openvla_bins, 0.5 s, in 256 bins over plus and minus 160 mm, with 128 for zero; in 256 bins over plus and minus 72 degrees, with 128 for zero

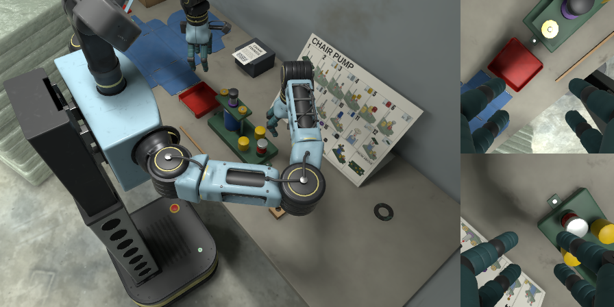R 161 -74 1059, -1 55 83, -100 -3 1, 35, tips 19 -26 131, 19 26 131, -19 25 131, -19 -25 131. L -87 -287 1066, 1 56 83, -11 83 -55, 59, tips 19 38 131, 19 -38 131, -19 -37 131, -19 38 131. Base. Camera 999, 0 -55 -83

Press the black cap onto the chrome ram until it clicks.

128 128 128 128 128 128 79 128 128 128 128 128 128 128 128 128 128 128 128 124 125 128 128 128 128 136 128 128 128 128 128 128 128 128 128 128 128 128 128 128 128
